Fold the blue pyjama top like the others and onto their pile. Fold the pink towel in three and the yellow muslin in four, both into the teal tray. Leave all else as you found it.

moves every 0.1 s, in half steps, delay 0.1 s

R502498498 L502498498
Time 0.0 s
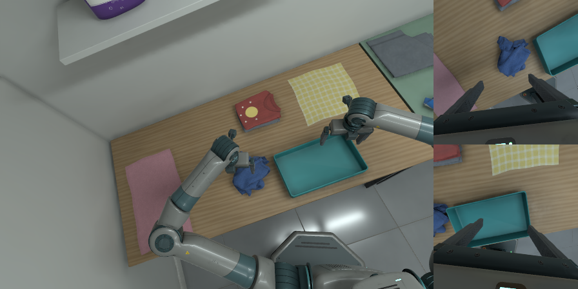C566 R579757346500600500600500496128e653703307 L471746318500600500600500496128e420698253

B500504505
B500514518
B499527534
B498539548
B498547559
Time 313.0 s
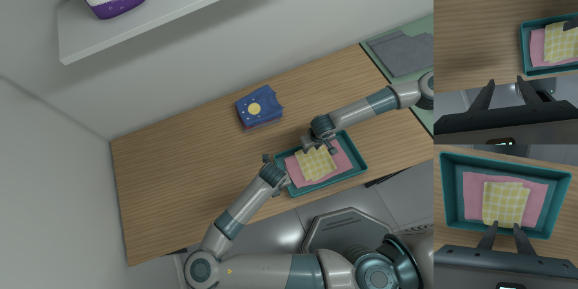C566 R556776349499600504405500469044e640691362 L506761298500600501595500531064e455688231

hold
hold
hold
hold
hold
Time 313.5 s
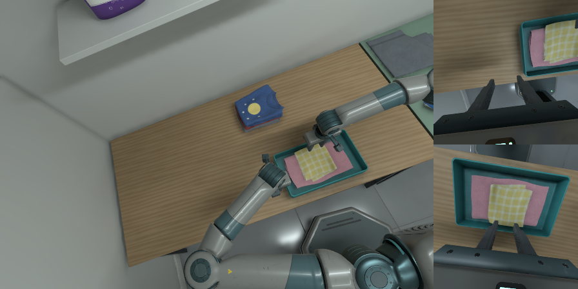C566 R558774349499600504405500469044e641690362 L506761298500600501595500531064e455688231

hold
L504496500
R504498498
hold
L504498500
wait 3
R528482503498500500503
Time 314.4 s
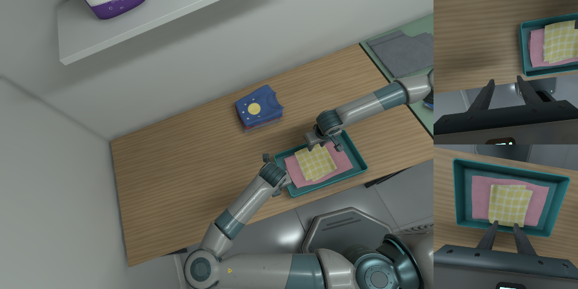C566 R558774349499600504405500469044e641690362 L506761299500600501595500531064e455688231

R556468506498500500506
R578456510498500500500
R586452510498500500503
R588454508496500498500
R590458507496500498503e578466514
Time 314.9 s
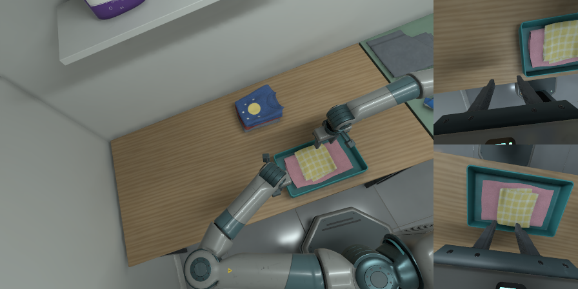C566 R569767351499600503405500469053e654685366 L506761299500600501595500531064e455688231

R590464507496500498500e580472512
R592468507
R594476507
R596480507
R596484505
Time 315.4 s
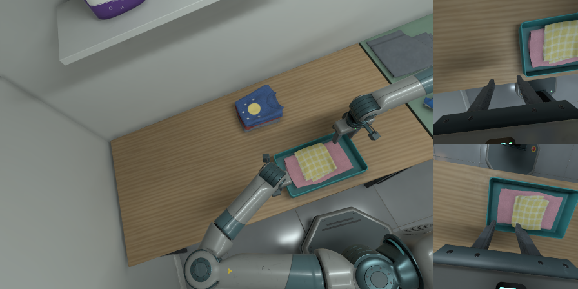C566 R587761352499600501405500469056e672680368 L506761299500600501595500531064e455688231

R596486503498500498503
R596486503
R598488503
R598488501
R600488501e598492487
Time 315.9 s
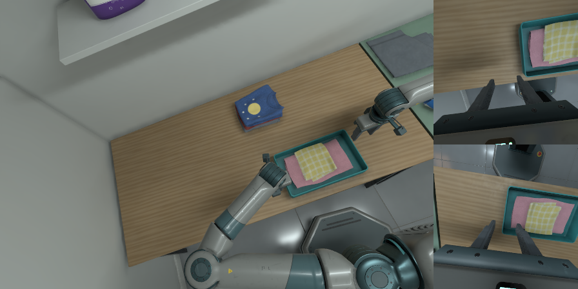C566 R606759353500600500405500469059e691679367 L506761299500600501595500531064e455688231

R600488499e599492483
R602490499500500500503e599490477
R602492499
R602494499
R604494497
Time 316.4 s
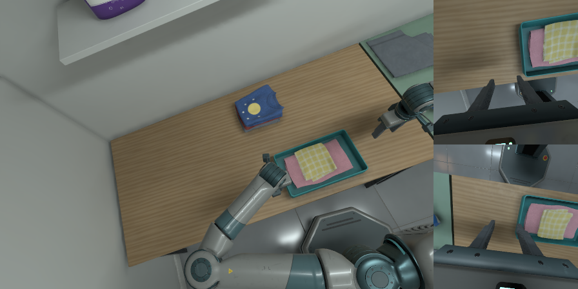C566 R625757354500600501405500469062e712678362 L506761299500600501595500531064e455688231

R604494497
R606496495
R600496495500500498503
R574498496
hold
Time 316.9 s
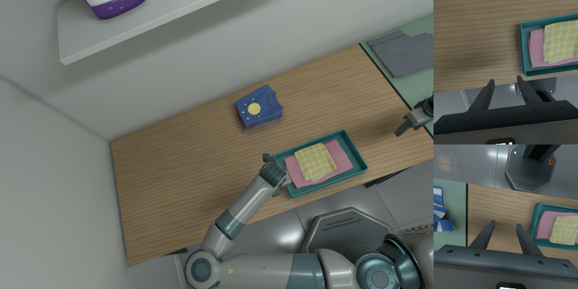C566 R645756353500600501405500469065e731679354 L506761299500600501595500531064e455688231

hold
hold
hold
hold
hold
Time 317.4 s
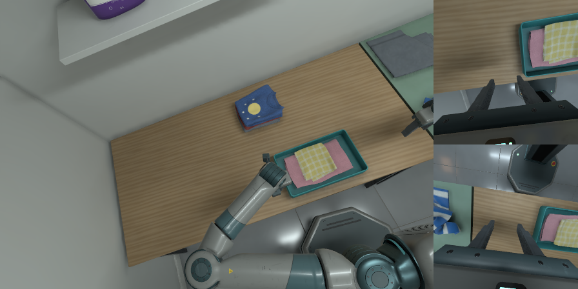C566 R649756353500600500405500469065e733680353 L506761299500600501595500531064e455688231

hold
hold
R502498498
hold
hold
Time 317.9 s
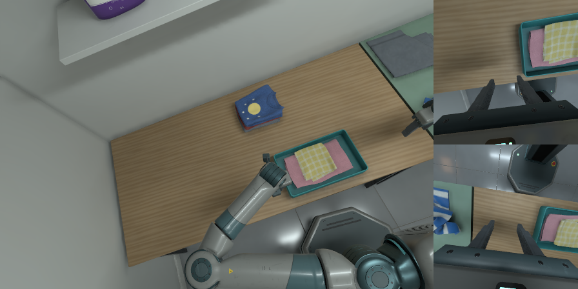C566 R649756353500600500405500469065e733679353 L506761299500600501595500531064e455688231

hold
hold
hold
hold
hold
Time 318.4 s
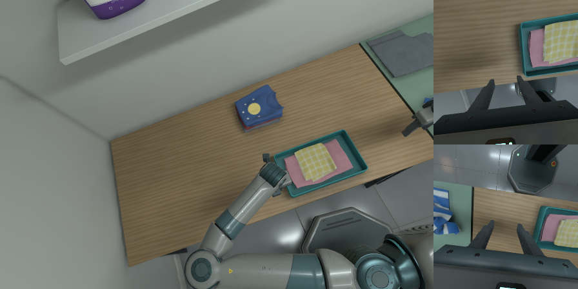C566 R649756353500600500405500469065e733679353 L506761299500600501595500531064e455688231

done
